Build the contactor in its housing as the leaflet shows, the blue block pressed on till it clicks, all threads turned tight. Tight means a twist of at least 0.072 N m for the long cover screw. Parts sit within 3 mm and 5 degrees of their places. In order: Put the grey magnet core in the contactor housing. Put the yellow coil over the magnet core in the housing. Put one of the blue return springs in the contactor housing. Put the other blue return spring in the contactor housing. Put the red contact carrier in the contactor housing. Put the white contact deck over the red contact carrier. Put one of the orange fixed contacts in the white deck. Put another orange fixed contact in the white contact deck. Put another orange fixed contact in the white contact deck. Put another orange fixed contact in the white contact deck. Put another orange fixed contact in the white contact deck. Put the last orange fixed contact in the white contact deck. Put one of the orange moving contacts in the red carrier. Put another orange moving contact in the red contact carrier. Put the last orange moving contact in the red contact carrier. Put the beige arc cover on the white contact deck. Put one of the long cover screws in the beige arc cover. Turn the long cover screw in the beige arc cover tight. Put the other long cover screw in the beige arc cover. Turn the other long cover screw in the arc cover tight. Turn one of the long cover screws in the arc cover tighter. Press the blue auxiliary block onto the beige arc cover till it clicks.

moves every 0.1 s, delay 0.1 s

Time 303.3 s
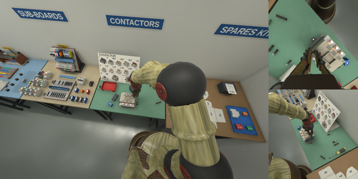C562 R505695344499600501422500437013e531546280

hold
R501498499500487500500
R502497500500463500500
R502497501500445500500
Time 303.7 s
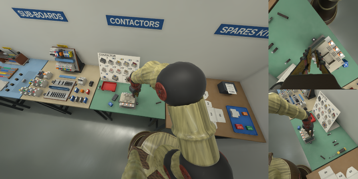C562 R505695344500600500430500429015e531546280

R502498502500438500500
R501499502500437500500
R500498503501436500500
R499498503501436500500
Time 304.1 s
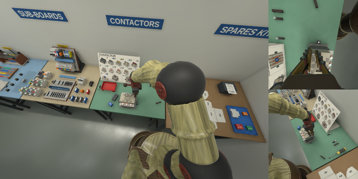C562 R505695345500600500496500400015e531547281

R499498502500436500500
R499498501500437500500
R498498501500437500500
R497498500500437500500
